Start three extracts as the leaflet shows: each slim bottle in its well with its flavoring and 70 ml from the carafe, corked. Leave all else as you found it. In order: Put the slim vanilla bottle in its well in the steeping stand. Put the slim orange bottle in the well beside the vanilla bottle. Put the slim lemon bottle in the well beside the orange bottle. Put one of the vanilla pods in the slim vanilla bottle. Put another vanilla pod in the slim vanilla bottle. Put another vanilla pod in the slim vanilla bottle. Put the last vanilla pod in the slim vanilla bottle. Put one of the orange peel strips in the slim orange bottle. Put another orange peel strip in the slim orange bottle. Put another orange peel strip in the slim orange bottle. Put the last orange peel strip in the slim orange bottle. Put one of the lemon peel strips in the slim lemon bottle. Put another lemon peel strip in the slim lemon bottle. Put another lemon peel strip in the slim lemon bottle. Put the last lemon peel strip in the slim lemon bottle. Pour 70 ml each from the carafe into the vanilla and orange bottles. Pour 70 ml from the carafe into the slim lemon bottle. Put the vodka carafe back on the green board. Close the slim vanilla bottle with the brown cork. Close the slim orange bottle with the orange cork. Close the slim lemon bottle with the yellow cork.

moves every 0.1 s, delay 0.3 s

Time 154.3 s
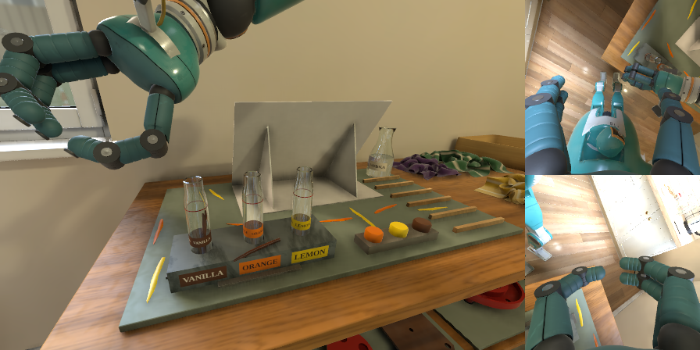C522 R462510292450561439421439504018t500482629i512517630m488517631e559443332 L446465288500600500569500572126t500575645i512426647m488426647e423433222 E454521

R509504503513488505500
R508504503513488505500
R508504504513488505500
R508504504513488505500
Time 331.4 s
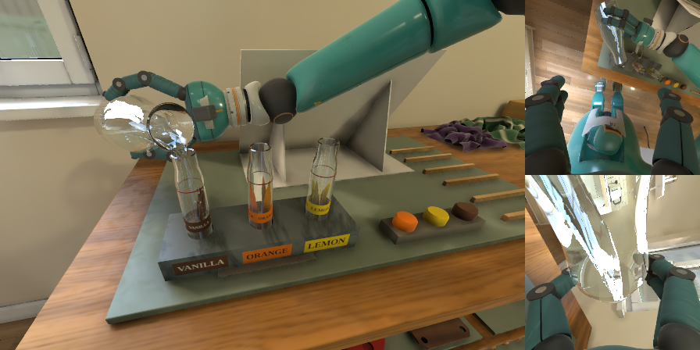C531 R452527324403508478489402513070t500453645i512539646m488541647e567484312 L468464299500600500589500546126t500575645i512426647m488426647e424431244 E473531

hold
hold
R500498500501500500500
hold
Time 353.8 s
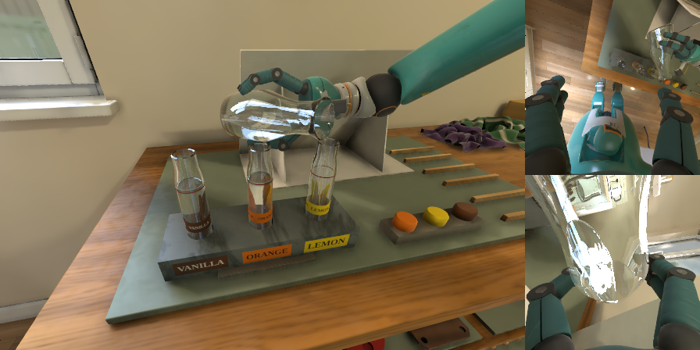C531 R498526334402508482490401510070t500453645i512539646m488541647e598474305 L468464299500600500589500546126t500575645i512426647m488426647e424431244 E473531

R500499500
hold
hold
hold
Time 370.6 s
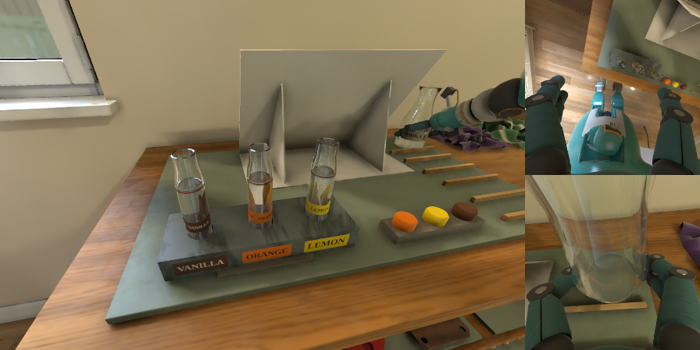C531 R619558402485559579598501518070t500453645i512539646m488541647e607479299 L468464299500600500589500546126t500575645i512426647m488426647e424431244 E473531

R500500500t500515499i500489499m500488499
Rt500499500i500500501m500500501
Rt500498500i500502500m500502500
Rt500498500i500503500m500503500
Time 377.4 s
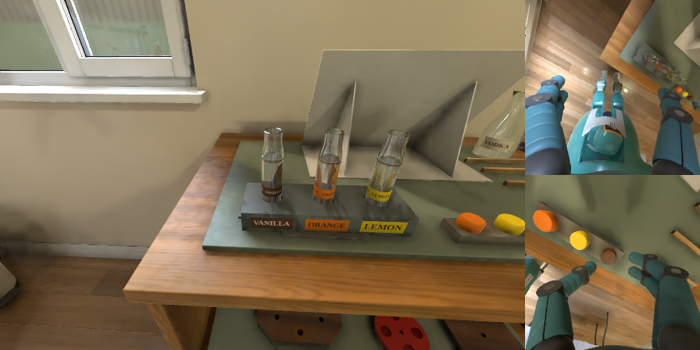C531 R615545314498600502586500551045t500468645i512530646m488531647e637444255 L467460305500600500589500545126t500575645i512426647m488426647e423427250 E473531

R500503499
R499507498
R498513496
R497519496
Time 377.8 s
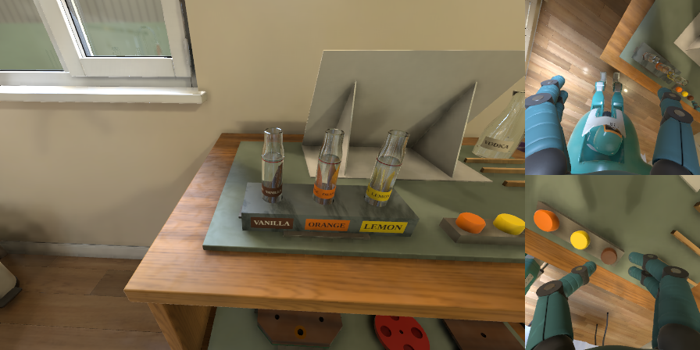C531 R615545314498600502586500551045t500468645i512530646m488531647e637444255 L467460305500600500589500545126t500575645i512426647m488426647e423427250 E473531

R498521497e494497517
R499520498e493496519
R499515499
R499509500
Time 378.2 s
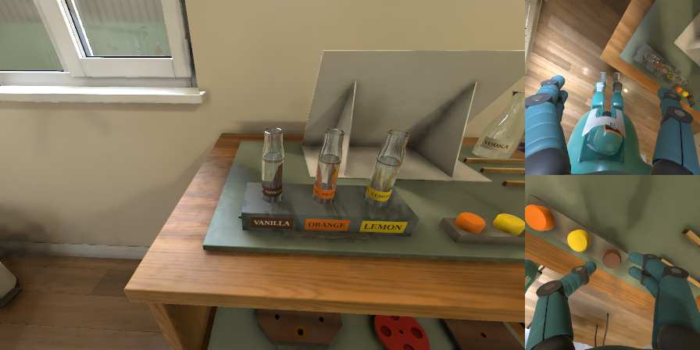C531 R614553313499600502586500551045t500468645i512530646m488531647e635444261 L467460305500600500589500545126t500575645i512426647m488426647e423427251 E473531

hold
R501501500
hold
Rt500504500i500495500m500495500
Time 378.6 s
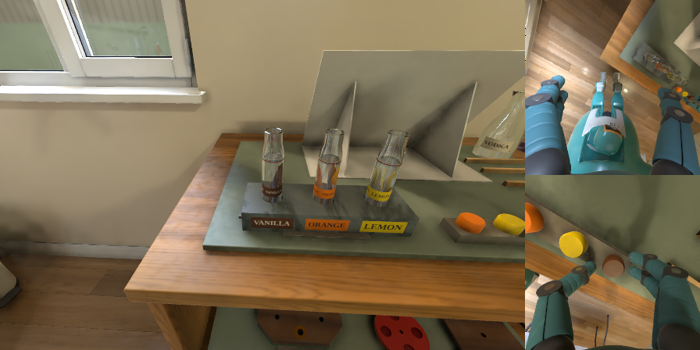C531 R614557312499600502586500551045t500468645i512530646m488531647e634443265 L467460305500600500589500545126t500575645i512426647m488426647e423427250 E473531

R500500500
Rt500504500i500495500m500495500
Rt500504500i500495500m500495500
Rt500504500i500495500m500500499
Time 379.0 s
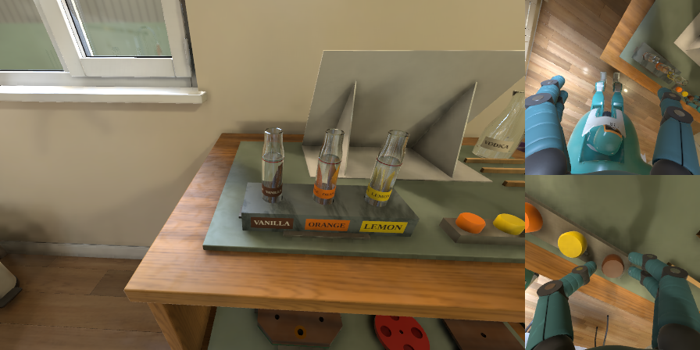C531 R614557312499600502586500551039t500471645i512527646m488528647e634443265 L467460305500600500589500545126t500575645i512426647m488426647e423427251 E473531

Rt500504501i500501500
Rt500504501i500501500
Rt500504500
Rt500506500m500501501
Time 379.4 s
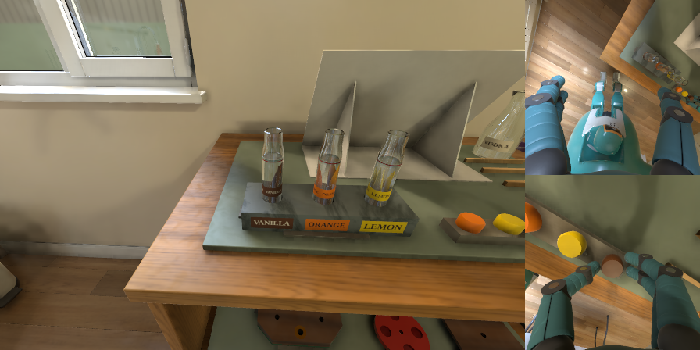C531 R614557313499600502586500551034t500475645i512525647m488527646e634443265 L467460305500600500589500545126t500575645i512426647m488426647e423427250 E473531

Rt500506500
Rt500505500
Rt500509496i500492498m500493498
Rt500519491i500484495m500485496
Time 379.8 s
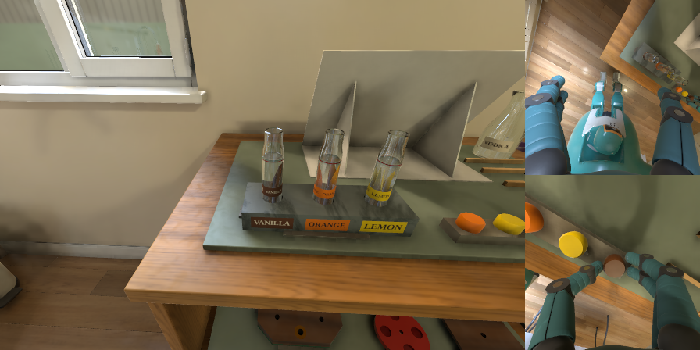C531 R614557312498600502586500552030t500480646i512526647m488528647e634443265 L467460305500600500589500545126t500575645i512426647m488426647e423427251 E473531

Rt500526486i500479492m500479493
Ri500481493m500483494
Rt500525487i500480493m500482494
hold
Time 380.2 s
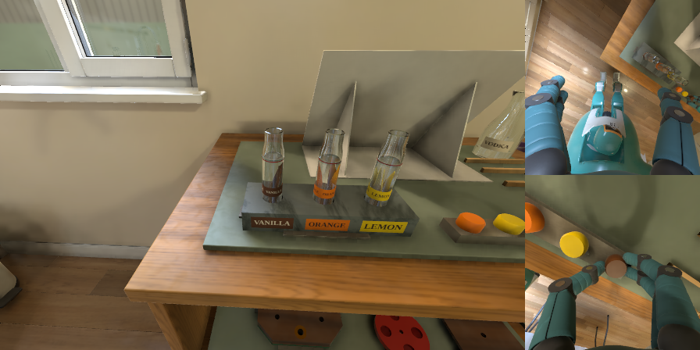C531 R613557312498600502586501552022t500483644i512522646m488523645e634443265 L467460305500600500589500545126t500575645i512426647m488426647e423427251 E473531

Rt500524488
hold
R502499501
R502496501
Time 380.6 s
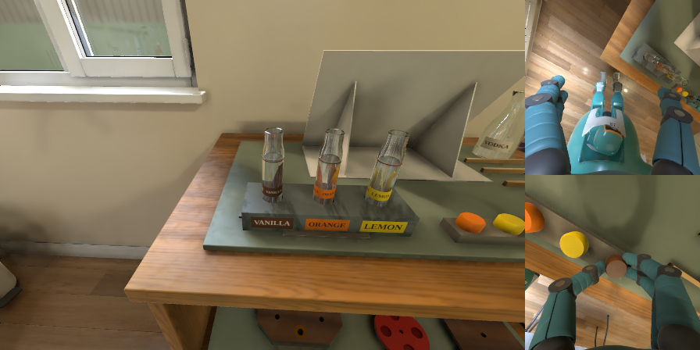C531 R613557312498600502586501552022t500484644i512522646m488523645e634443265 L467460305500600500589500545126t500575645i512426647m488426647e423427251 E473531

R500489503
R497481506
R491474511501498500500
R483470516
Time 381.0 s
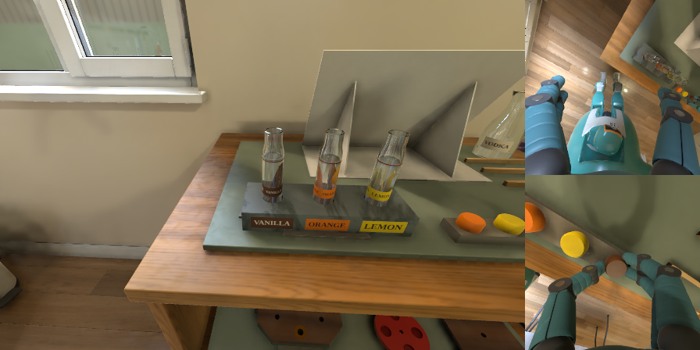C531 R613555312498600502586501551022t500484644i512522646m488523645e634443264 L467460305500600500589500545126t500575645i512426647m488426647e423427251 E473531

R475469521500498500500
R469470523500497500500
R465471523500497500500
R463473522501497500500
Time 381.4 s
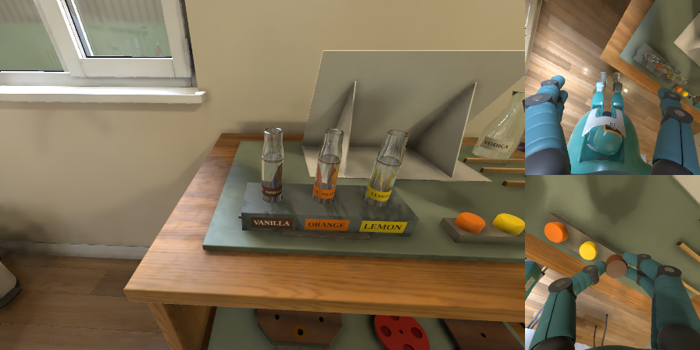C531 R607543319498600503584500554022t500484644i512522646m488523645e634442263 L467460305500600500589500545126t500575645i512426647m488426647e423427251 E473531

R460475520500497501500
R459476518500497501500
R458477515500497501500
R456478512500497501500
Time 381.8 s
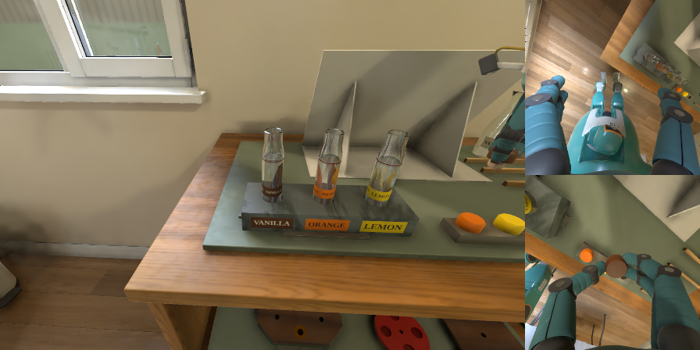C531 R590531329498600503582500558022t500484644i512522646m488523645e631443272 L467460305500600500589500545126t500575645i512426647m488426647e423427250 E473531

R454480509500497500500
R453482506500497500500
R452484503500496501500
R451485500500496501500e474493527
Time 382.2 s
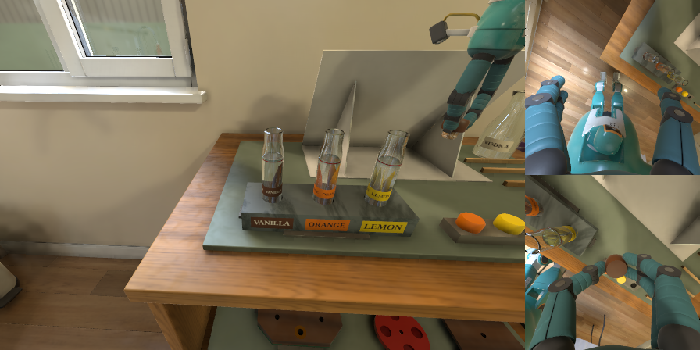C531 R571521335497600503579501561022t500484644i512522646m488523645e624442283 L467460305500600500589500545126t500575645i512426647m488426647e423427250 E473531

R451487497499497500500
R450487496500497500500
R450490494500497500500
R450492491499497499500
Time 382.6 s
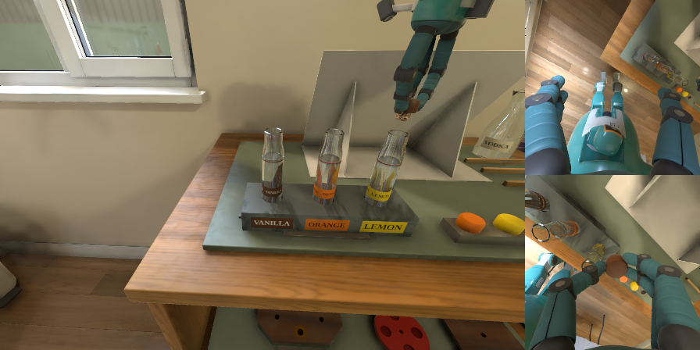C531 R550515335496600502576502565022t500484644i512522646m488523645e613440295 L467460305500600500589500545126t500575645i512426647m488426647e423427250 E473531

R451494489499497499500
R451495488500497499500e461494519
R454497488500497499500
R458499488499498499500
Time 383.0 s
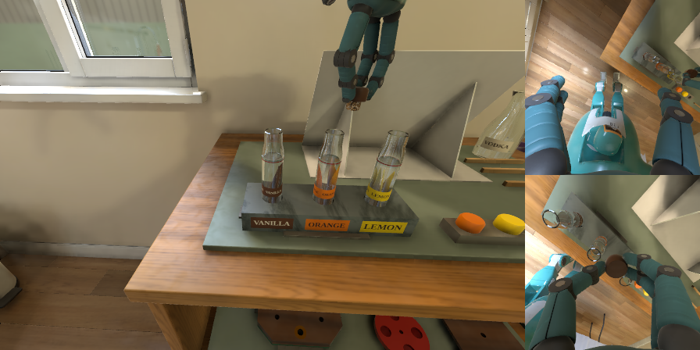C531 R528511332498600501573501569022t500484644i512522646m488523645e598439305 L467460305500600500589500545126t500575645i512426647m488426647e423427250 E473531

R468501491499499499500
R479502493500499499500
R490501496
hold
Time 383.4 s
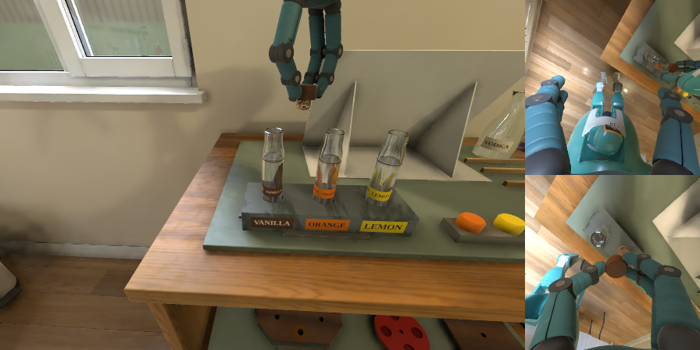C531 R510510327500600500570500571022t500484644i512522646m488523645e582438312 L467460305500600500589500545126t500575645i512426647m488426647e423427251 E473531

R499500500
hold
hold
R497504501501500500500
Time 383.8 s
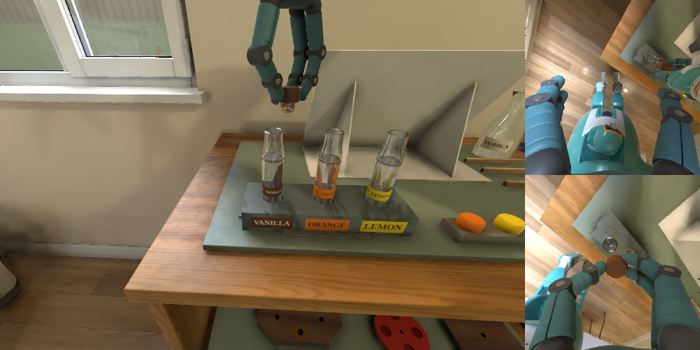C531 R507510326500600500570500571022t500484644i512522646m488523645e579438313 L467460305500600500589500545126t500575645i512426647m488426647e423427251 E473531

R494508502502500499500
R491513503502500498500
R490515504503500499500
R493514502502500499500
